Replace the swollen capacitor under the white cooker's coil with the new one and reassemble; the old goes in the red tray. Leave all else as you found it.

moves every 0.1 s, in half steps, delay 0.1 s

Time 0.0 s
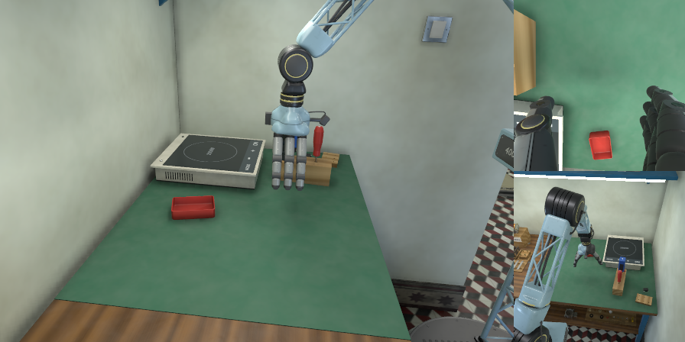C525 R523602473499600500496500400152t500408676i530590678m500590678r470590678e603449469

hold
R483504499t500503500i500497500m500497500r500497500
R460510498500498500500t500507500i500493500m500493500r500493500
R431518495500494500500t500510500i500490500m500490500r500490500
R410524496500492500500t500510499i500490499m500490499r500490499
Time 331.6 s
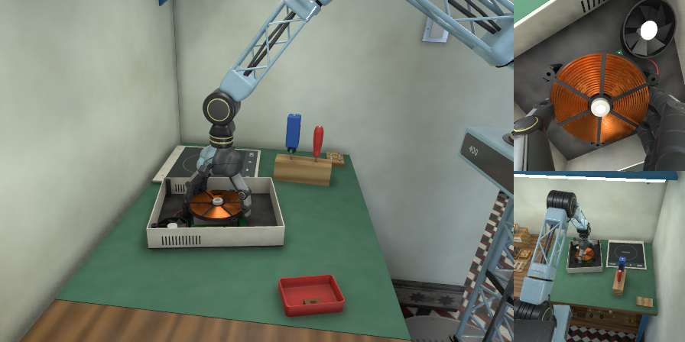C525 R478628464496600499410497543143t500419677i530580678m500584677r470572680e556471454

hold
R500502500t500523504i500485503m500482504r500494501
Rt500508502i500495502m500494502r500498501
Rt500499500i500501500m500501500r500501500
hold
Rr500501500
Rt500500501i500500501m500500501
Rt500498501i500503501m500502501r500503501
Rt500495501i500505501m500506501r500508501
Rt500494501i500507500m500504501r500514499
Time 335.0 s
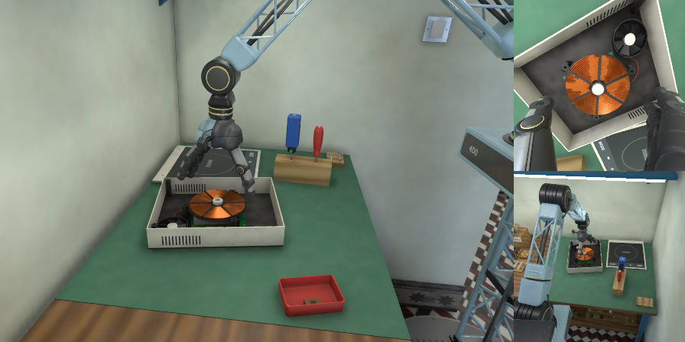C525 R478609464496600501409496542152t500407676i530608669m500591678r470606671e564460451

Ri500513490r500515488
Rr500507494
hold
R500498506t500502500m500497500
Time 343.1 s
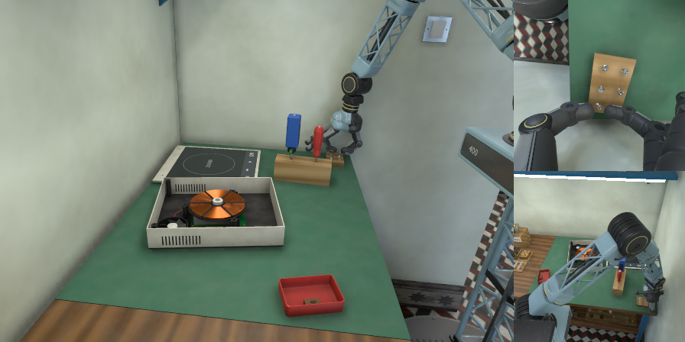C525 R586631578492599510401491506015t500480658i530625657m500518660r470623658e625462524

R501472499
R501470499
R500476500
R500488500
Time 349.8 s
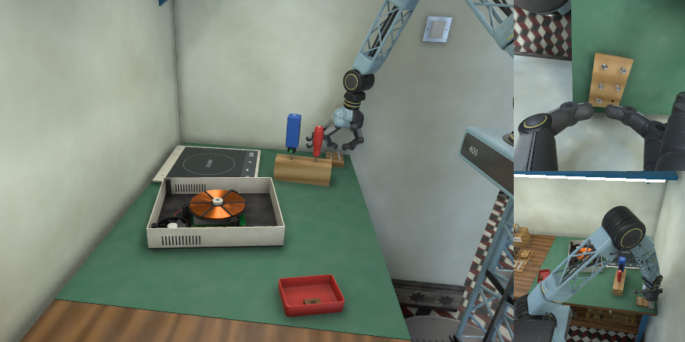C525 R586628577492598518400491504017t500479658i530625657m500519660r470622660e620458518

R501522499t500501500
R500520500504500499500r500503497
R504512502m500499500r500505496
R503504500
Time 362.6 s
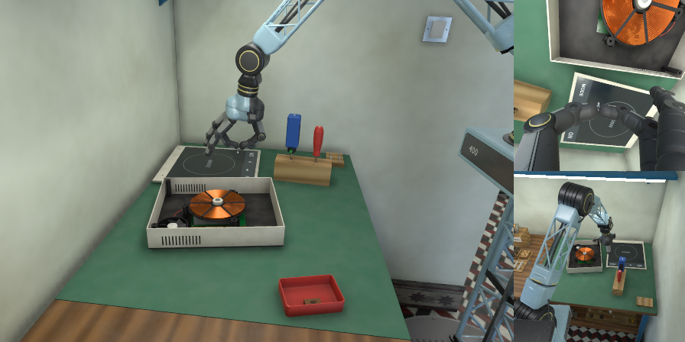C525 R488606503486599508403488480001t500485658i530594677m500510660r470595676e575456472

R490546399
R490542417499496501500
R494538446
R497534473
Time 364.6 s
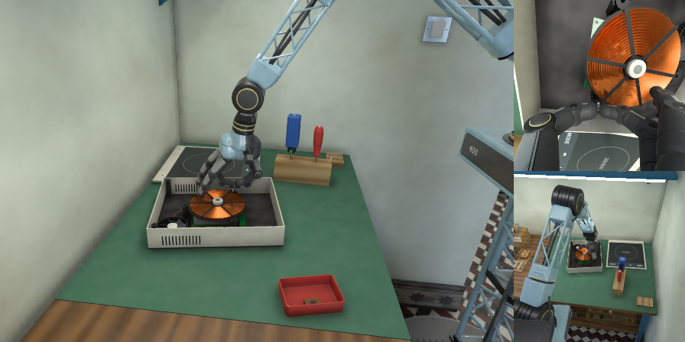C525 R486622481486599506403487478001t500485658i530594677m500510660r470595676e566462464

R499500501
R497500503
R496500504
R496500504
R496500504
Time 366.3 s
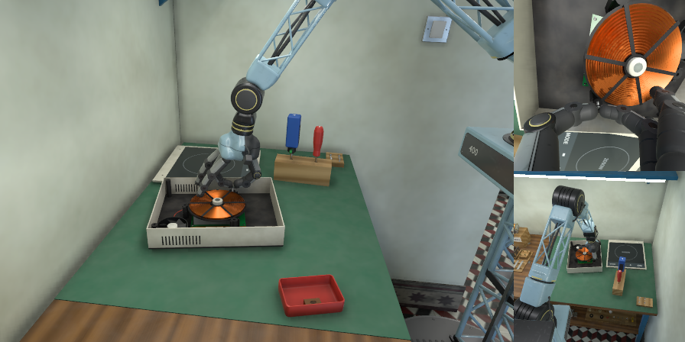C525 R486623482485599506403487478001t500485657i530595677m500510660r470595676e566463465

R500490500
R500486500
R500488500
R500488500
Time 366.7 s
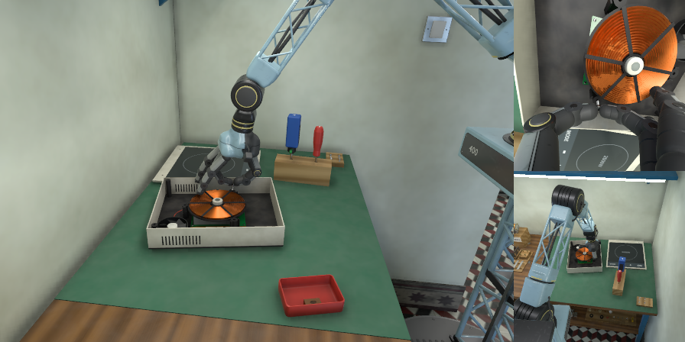C525 R486620482485599506403487478001t500485658i530595677m500510660r470595676e567461464

R500488500
hold
R500496500
hold
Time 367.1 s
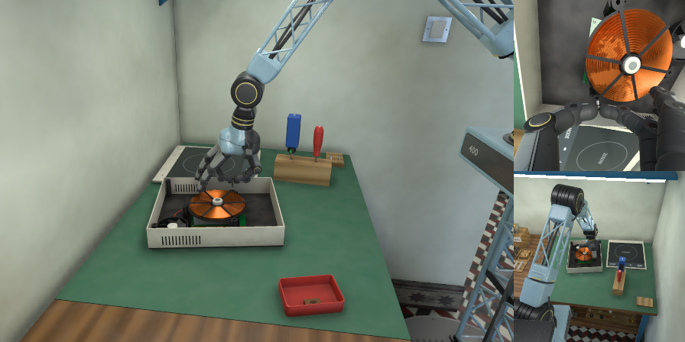C525 R486619482486599506403487478001t500485658i530595677m500510660r470595676e568460464

hold
hold
R501506501
R501510501
R501510501
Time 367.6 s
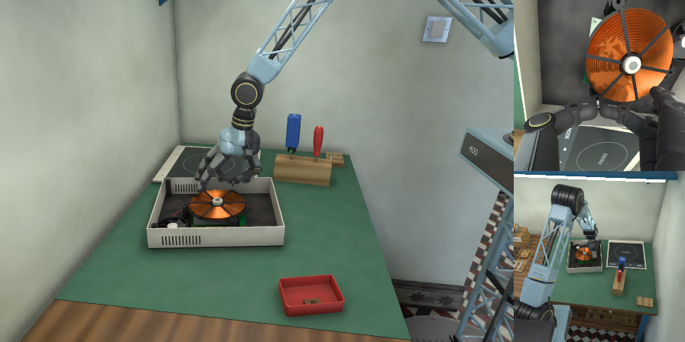C525 R486620482486599506403487478001t500485658i530595677m500510660r470595676e567461465

R500508500
R500508500
R500508500
R500506500
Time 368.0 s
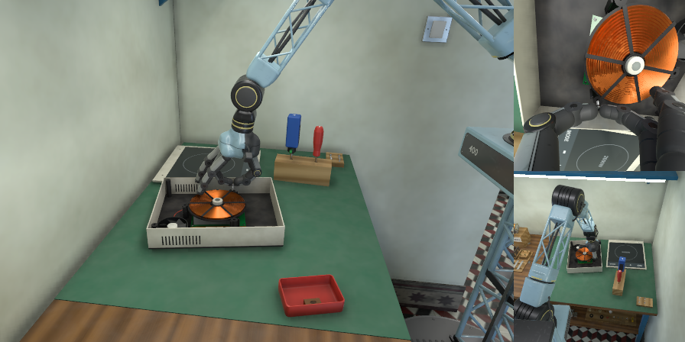C525 R486622482486599506403487478001t500485658i530595677m500510660r470595676e566462465

R500504500
R499504499
R499504499
R499504499
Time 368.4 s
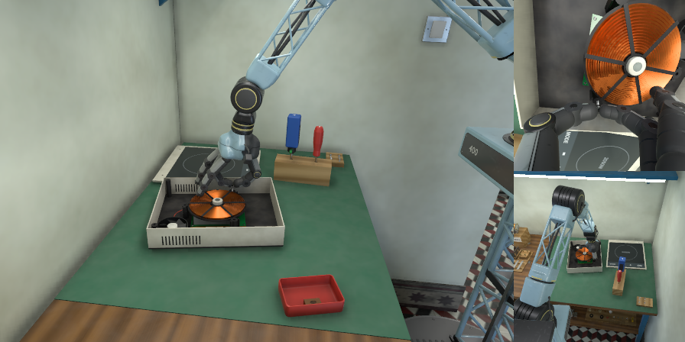C525 R486623482486599506403487478001t500485657i530595677m500510660r470595676e566463465

R499504499
R499506499
R500500500
hold
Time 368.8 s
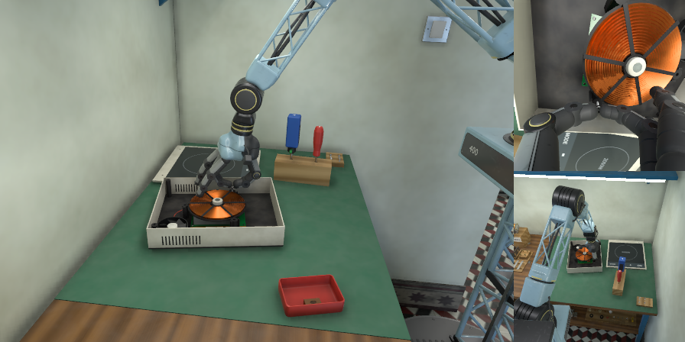C525 R485623482485599506403487478002t500486657i530595677m500510660r470595676e566463465

hold
hold
hold
hold
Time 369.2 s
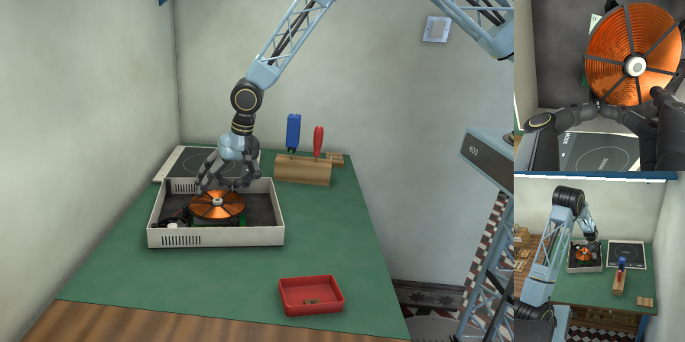C525 R485623482485599506403487478002t500486657i530595677m500510660r470595676e566463465

Rt500506497i500501499m500490494r500501500
R500498500m500488494
Rt500507497
Ri500499500m500488493r500499501
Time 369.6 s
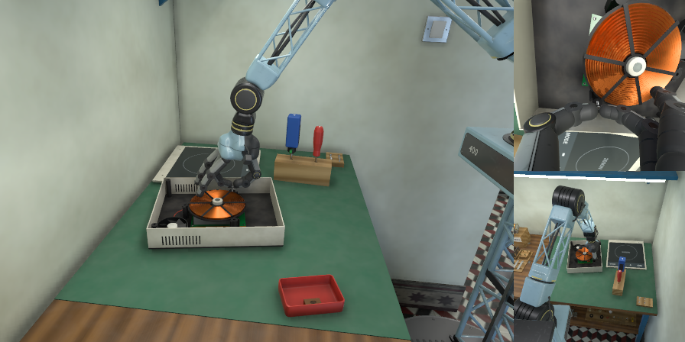C525 R485623482485599506403487478001t500485658i530595676m500510661r470596676e566463465

R501500499t500507496
hold
hold
hold
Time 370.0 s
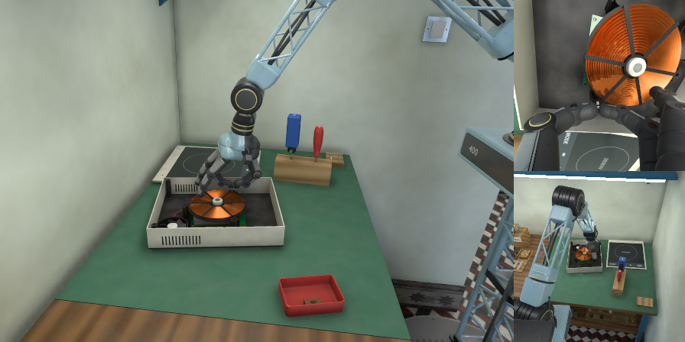C525 R486623482486599506403487478001t500485658i530594676m500510660r470595676e566463465

hold
R500502500
R500504500
R500506500
R500500500
hold
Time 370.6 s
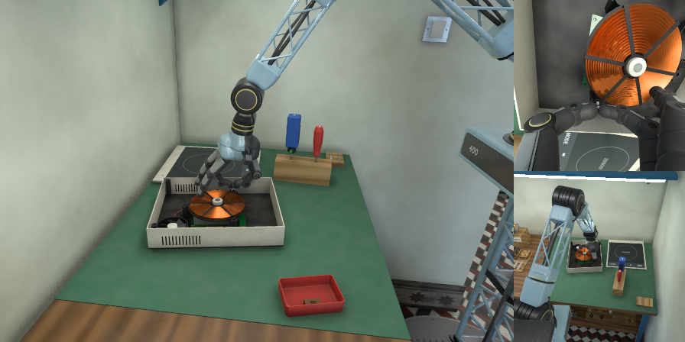C525 R486623482485599506403487478001t500485658i530594676m500510660r470595676e566463465

hold
hold
hold
hold
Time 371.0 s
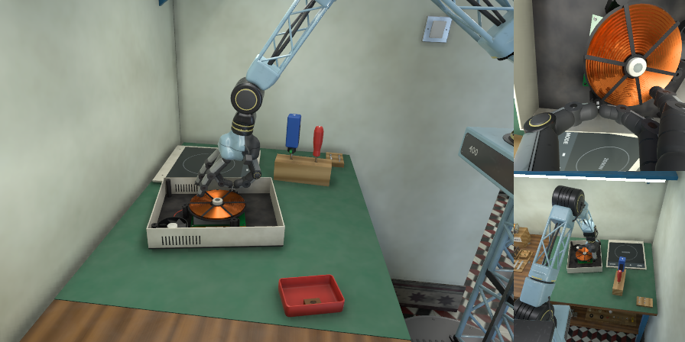C525 R486623482486599506403487478001t500485658i530594676m500510660r470595676e566463465

hold
hold
R501498501
hold
hold
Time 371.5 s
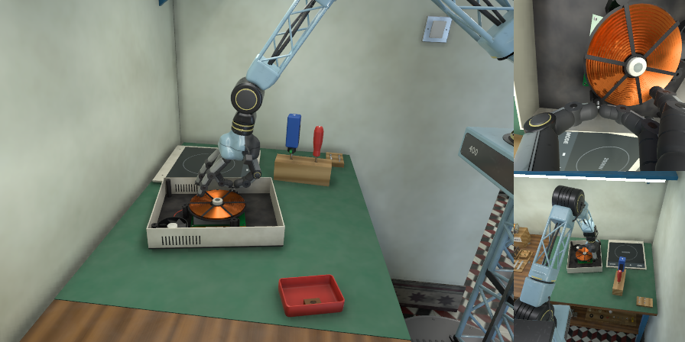C525 R486622482485599506403487478001t500485658i530594676m500510660r470595676e566462465

R501500499
R503500497
hold
R500502500
hold
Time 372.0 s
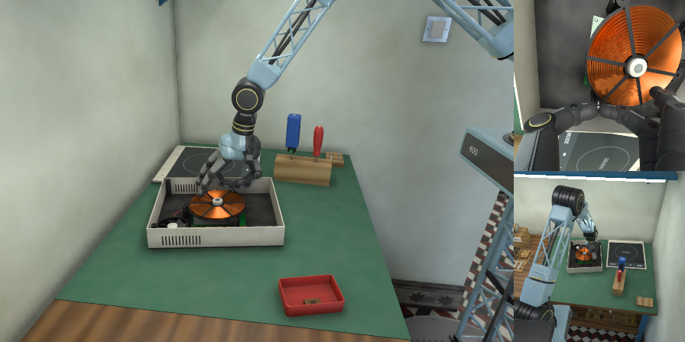C525 R486622482485599506403487478001t500485658i530594676m500510660r470595676e566462464

R500504500
R500500500
hold
hold
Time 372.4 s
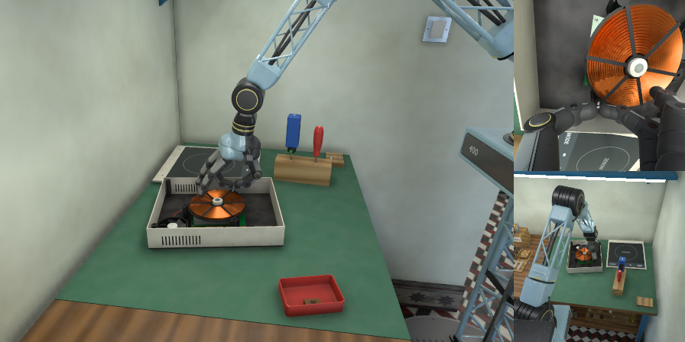C525 R486623482486599506403487478001t500485658i530594676m500510660r470595676e566462465

hold
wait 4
R500498500
hold
R499498499
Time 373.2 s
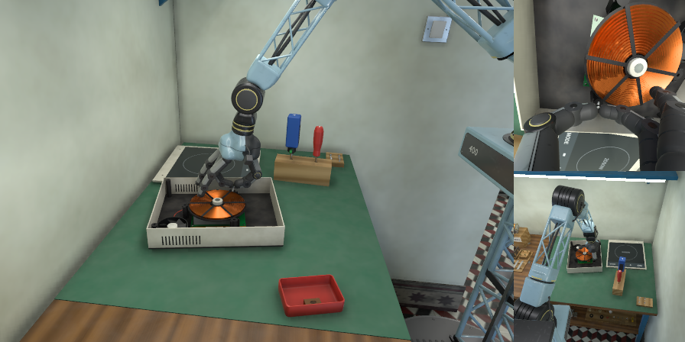C525 R486622482486599506403487478001t500485658i530594676m500510660r470595676e566462465

hold
R500500497
hold
R500502500
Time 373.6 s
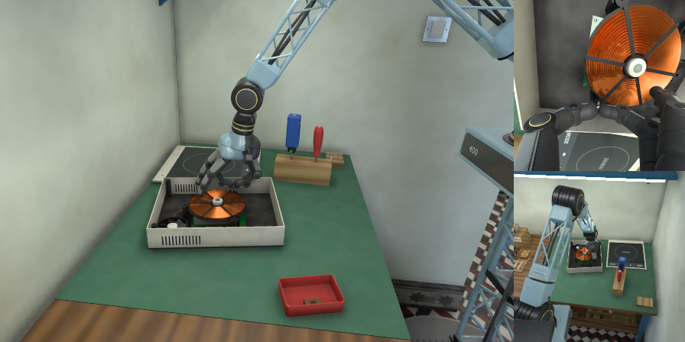C525 R486622481486599506403487478001t500485658i530594676m500510660r470595676e566462464

hold
R500504500
hold
R500500500
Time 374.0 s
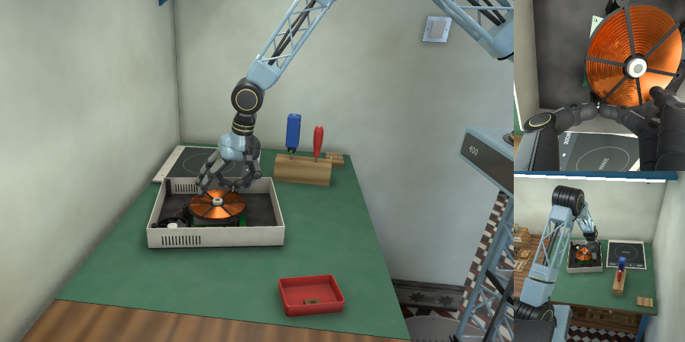C525 R486623481485599506403487478001t500485658i530594676m500510660r470595676e566462464

R500500500
hold
hold
hold
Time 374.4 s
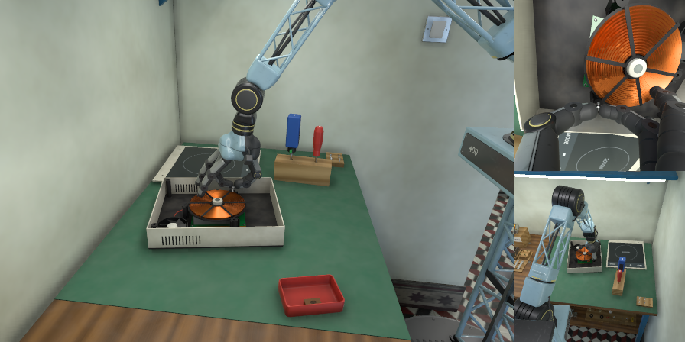C525 R486623481486599506403487478001t500485658i530594676m500510660r470595676e566462464

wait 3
R500498500
hold
R499498501
R500500503
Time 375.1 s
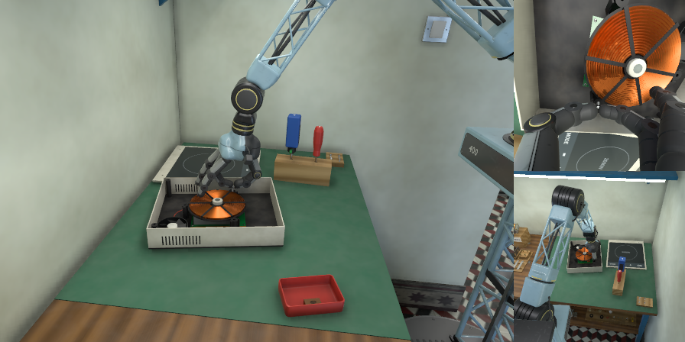C525 R486622482486599506403487478001t500485658i530594676m500509660r470595676e566462464

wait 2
R500500500
R500502500
R500504500
R500504500
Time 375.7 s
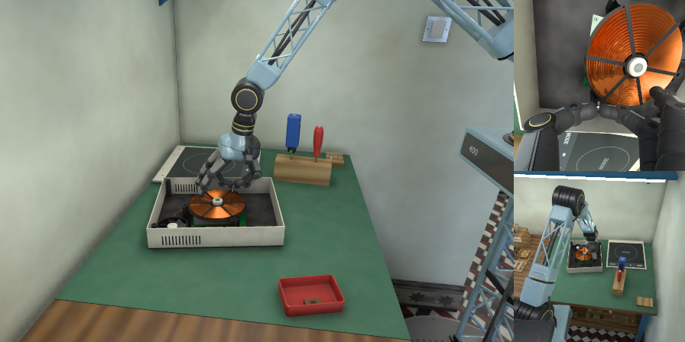C525 R486623482485599506403487478001t500485658i530594676m500510660r470595676e566463465

R500500500
hold
hold
hold
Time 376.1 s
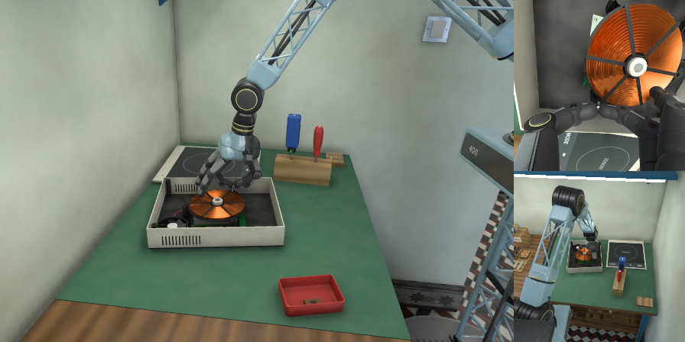C525 R486623482486599506403487478001t500485658i530594676m500509660r470595676e566463465

hold
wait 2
R501498501
R499498501
hold
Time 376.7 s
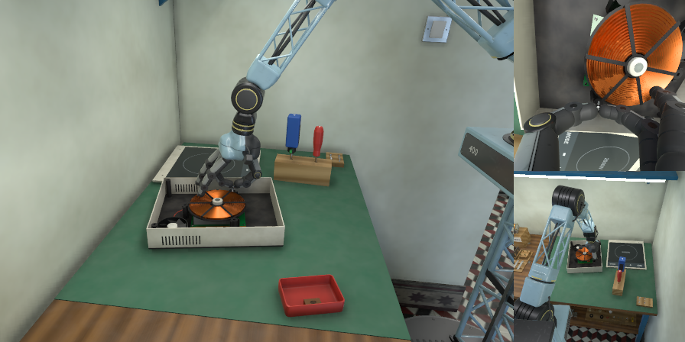C525 R486622482486599506403487478001t500485658i530594676m500509660r470595676e566462465

R497500500
hold
hold
hold
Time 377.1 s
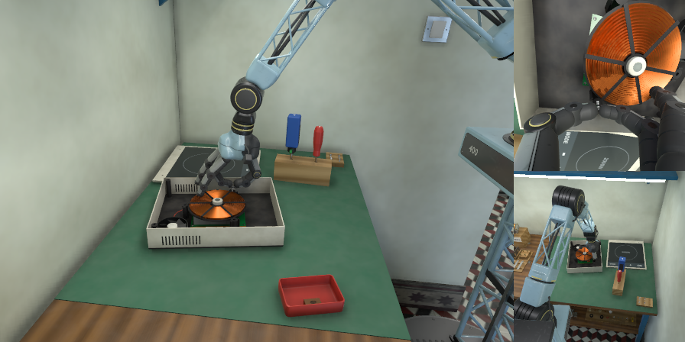C525 R486623482486599506403487478001t500485658i530594676m500510660r470595676e566463465

R500502500
hold
R500504500
R500506500
R500500500
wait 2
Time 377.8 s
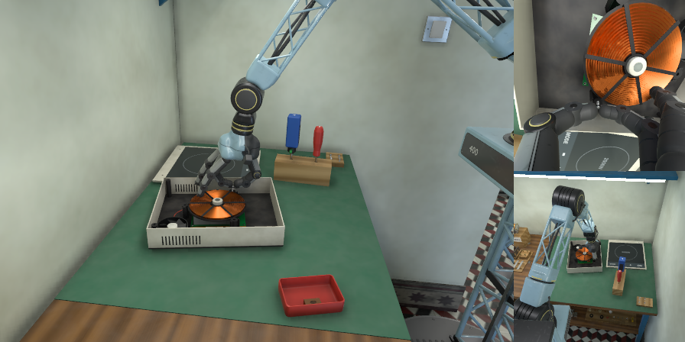C525 R486623482486599506403487478001t500485658i530594676m500510660r470595676e566463465

hold
hold
hold
R500496500
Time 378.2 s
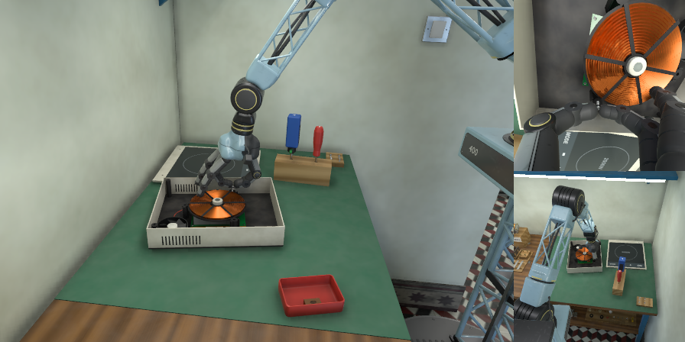C525 R486623482486599506403487478001t500485658i530594676m500509660r470595676e566463465

R500490500
R500486500
R500488500
R500488500t500508495m500489494
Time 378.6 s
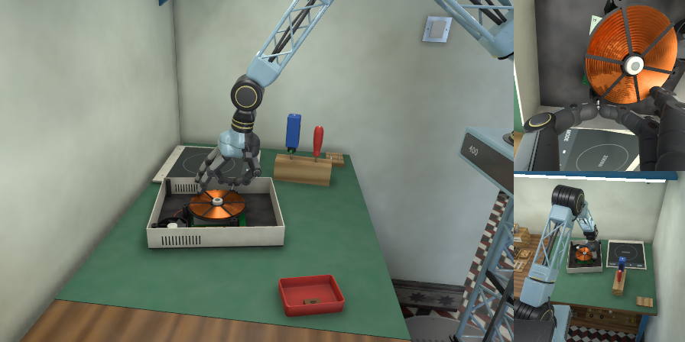C525 R486620482485599506403487478001t500485658i530594676m500509660r470595676e567461464

R500488500
hold
hold
R500500500
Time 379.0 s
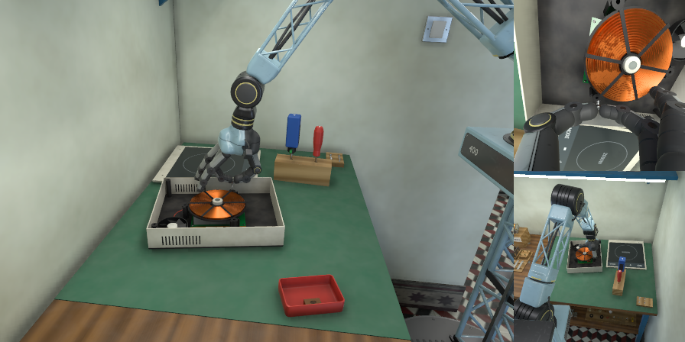C525 R486619482486599506403487478001t500485658i530594676m500510660r470595676e567460464

hold
hold
R501504501
R501508501500498500500
R501510501
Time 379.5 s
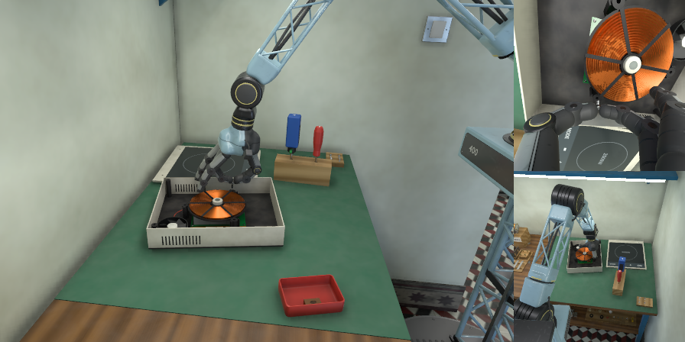C525 R486620482485599505404487477001t500485658i530594676m500510660r470595676e567461465

R501508501
R501508501
R500508500
R500506500
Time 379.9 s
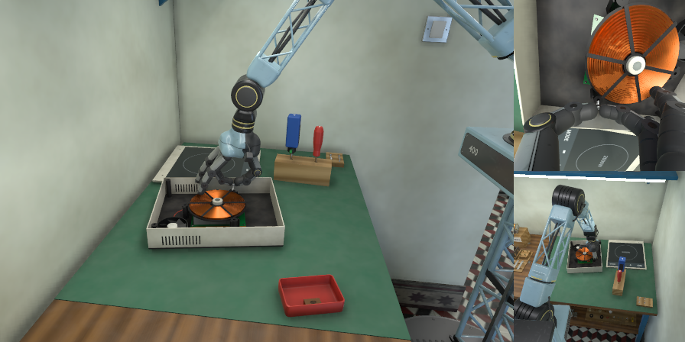C525 R486621482485599505404487477001t500485658i530594676m500510660r470595676e566462465

R500506500
hold
R500504500
hold
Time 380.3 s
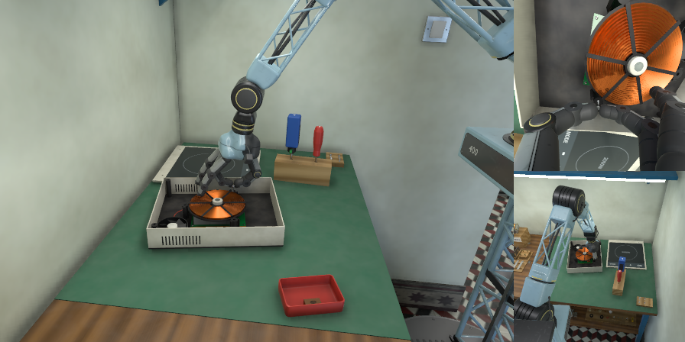C525 R486623482486599505404487477001t500485658i530594676m500510660r470595676e566462465

R497500500
hold
R496500498
hold
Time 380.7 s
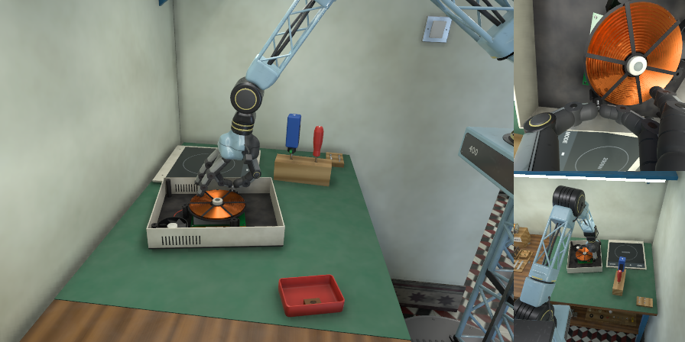C525 R485623482486599505404487477001t500485658i530594676m500510661r470595676e566463465

R497500497
hold
R500502500
hold
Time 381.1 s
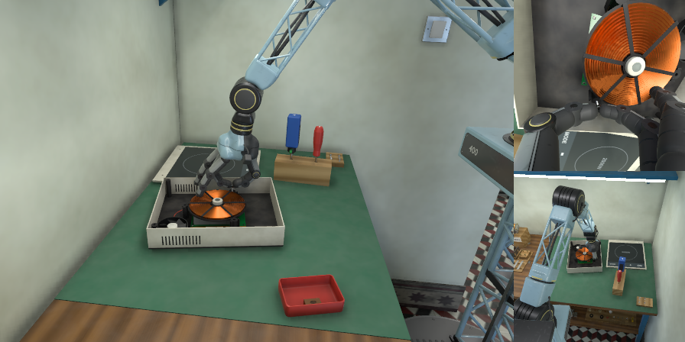C525 R485623482485599506404487477001t500486657i530594676m500510661r470595676e566463465

R500500500
hold
hold
hold
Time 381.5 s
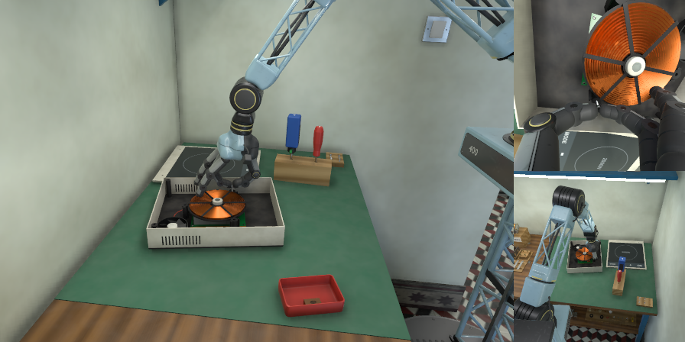C525 R485623482485599505404487477001t500486657i530594676m500510661r470595676e566463465

hold
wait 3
R501498501
R503498500
R504498499t500507497m500488492
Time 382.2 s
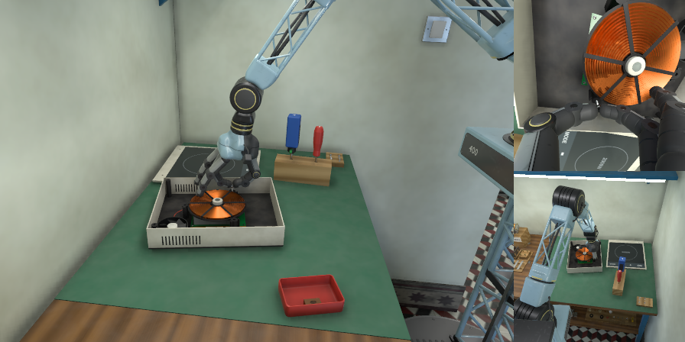C525 R485622482485599505404487477001t500486657i530594676m500510661r470595676e566463465

hold
R503500500
hold
hold
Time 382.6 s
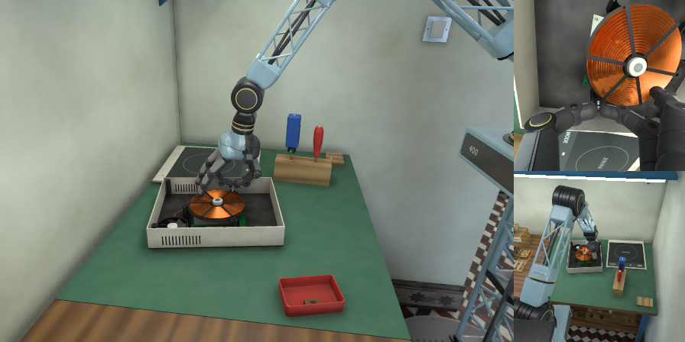C525 R486622482485599506404487477001t500485659i530594676m500510660r470595676e566462465

R500502500
R500504500
R499504499
R500500500
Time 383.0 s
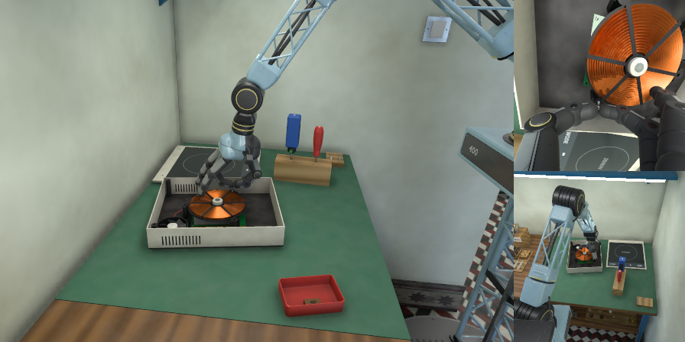C525 R486623482485599506404487477001t500485659i530594676m500510660r470595676e566463465

hold
hold
hold
hold
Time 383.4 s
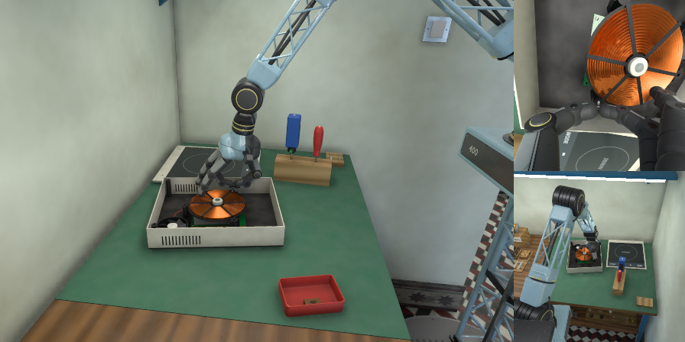C525 R486623482485599506404487477001t500485659i530594676m500509660r470595676e566462465

hold
hold
R499498499
hold
R497498500
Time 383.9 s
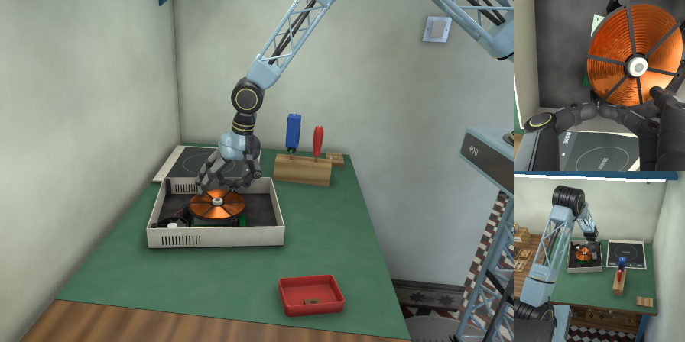C525 R486622482486599506404487477001t500485659i530594676m500509660r470595676e566462465

hold
hold
R501500499
hold
